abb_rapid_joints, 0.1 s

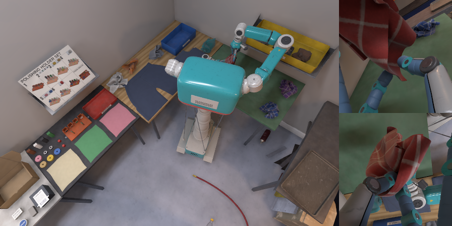R joints 102 47 -75 109 109 -89 -17, 378 -101 1209, -1 -1 -100, -17 99 -1, 0, tips 0 -6 125, 83 0 119, 0 7 128, -85 0 118. L joints 25 -2 -19 69 -85 76 -165, 400 -78 995, -19 -98 -4, -96 18 21, 14, tips 0 13 123, 94 0 110, 0 -14 123, -93 0 111. Torso joints 579. Base. Camera -792 -85 2350, 40 22 -89, 35 -93 -8
T_ROB_R: MoveAbsJ [101.8,47.2,-75.4,109.3,109.3,-89.1,-16.7], vmax, fine, tool0;
T_ROB_R: g_MoveTo 0.0;
T_ROB_R: Set_thumb [0.0,-5.9,125.2];
T_ROB_R: Set_index [82.9,0.0,118.9];
T_ROB_R: Set_middle [0.0,6.8,128.0];
T_ROB_R: Set_ring [-84.9,0.0,117.6];
T_ROB_L: MoveAbsJ [25.1,-1.7,-18.9,68.9,-85.2,75.6,-165.5], vmax, fine, tool0;
T_ROB_L: g_MoveTo 13.8;
T_ROB_L: Set_thumb [0.0,12.8,123.2];
T_ROB_L: Set_index [94.1,0.0,110.5];
T_ROB_L: Set_middle [0.0,-14.4,123.4];
T_ROB_L: Set_ring [-93.1,0.0,111.3];
Set_torso [579.3];
Set_base [0.0,0.0,0.0];

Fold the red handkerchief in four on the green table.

T_ROB_R: Set_thumb [0.0,12.7,113.7];
T_ROB_R: Set_index [84.9,0.0,117.2];
T_ROB_R: Set_middle [0.0,-23.4,110.0];
T_ROB_R: Set_ring [-85.6,0.0,117.2];
T_ROB_L: MoveAbsJ [25.0,-1.6,-19.0,69.4,-85.7,75.1,-164.9], vmax, fine, tool0;
T_ROB_L: g_MoveTo 3.8;
T_ROB_L: Set_thumb [0.0,7.8,123.2];
T_ROB_L: Set_index [97.3,0.0,107.3];
T_ROB_L: Set_middle [0.0,-8.4,123.4];
T_ROB_L: Set_ring [-96.0,0.0,108.5];
